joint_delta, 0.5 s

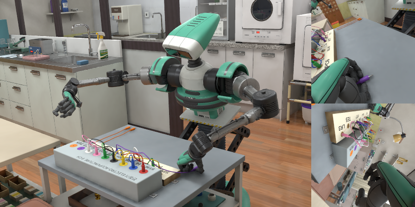R joints 84 72 -60 86 128 -39 -123, 703 -351 175, 90 0 -43, 0 100 -1, 12, tips 17 27 107, 18 66 107, 6 43 74, -10 40 66, -22 39 59. L joints 103 57 -99 78 131 -84 -74, 501 264 -5, -33 2 -94, 8 100 0, 8, tips 18 -30 106, 18 -63 107, 7 -44 74, -10 -40 66, -22 -39 60. Torso joints 113. Base. Camera 1573 1043 676, -71 -64 -28, -66 75 -5

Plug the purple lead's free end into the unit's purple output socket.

R501499500499499499501499t500500500i500501500m500500500r500500500l501500499 L497499499498500501498492t499495501i500505500m500500500r500499499l501500500 B500500500
